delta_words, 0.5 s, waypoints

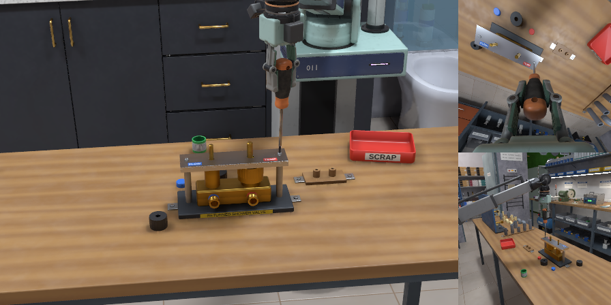R 90 523 1311, 0 100 0, 83 0 55, 30. Base. Camera 798, -1 46 89, 100 2 0

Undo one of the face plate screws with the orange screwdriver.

R left 1 near 1 cw 72 close 9 B500500500
